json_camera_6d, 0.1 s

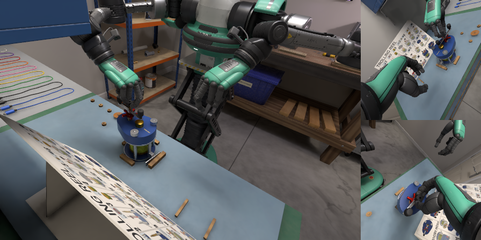R -163 -59 581, -10 78 61, 94 28 -20, 15, tips 15 33 124, 24 62 125, 6 63 124, -10 43 56, -22 42 51. L 79 -43 508, -15 79 59, 89 -15 42, 33, tips 15 -23 124, 23 -71 126, 6 -71 125, -10 -40 66, -21 -39 60. Base. Camera 525, 12 -79 -60
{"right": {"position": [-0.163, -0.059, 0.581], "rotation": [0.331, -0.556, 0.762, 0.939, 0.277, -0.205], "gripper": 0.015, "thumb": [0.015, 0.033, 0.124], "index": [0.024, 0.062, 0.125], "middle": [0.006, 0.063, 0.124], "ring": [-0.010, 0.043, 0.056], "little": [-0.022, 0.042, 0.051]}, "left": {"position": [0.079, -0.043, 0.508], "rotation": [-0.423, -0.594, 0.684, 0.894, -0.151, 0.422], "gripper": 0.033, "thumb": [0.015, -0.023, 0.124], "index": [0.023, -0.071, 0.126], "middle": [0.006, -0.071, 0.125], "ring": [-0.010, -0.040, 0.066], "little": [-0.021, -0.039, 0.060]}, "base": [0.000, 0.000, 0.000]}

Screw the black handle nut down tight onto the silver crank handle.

{"right": {"position": [-0.166, -0.058, 0.581], "rotation": [0.331, -0.558, 0.761, 0.939, 0.278, -0.205], "gripper": 0.000, "thumb": [0.016, 0.040, 0.122], "index": [0.023, 0.058, 0.124], "middle": [0.006, 0.058, 0.123], "ring": [-0.011, 0.042, 0.056], "little": [-0.021, 0.041, 0.051]}, "left": {"position": [0.079, -0.043, 0.508], "rotation": [-0.423, -0.594, 0.685, 0.894, -0.151, 0.422], "gripper": 0.034, "thumb": [0.015, -0.023, 0.124], "index": [0.023, -0.072, 0.126], "middle": [0.006, -0.071, 0.125], "ring": [-0.010, -0.040, 0.066], "little": [-0.021, -0.039, 0.059]}, "base": [0.000, 0.000, 0.000]}
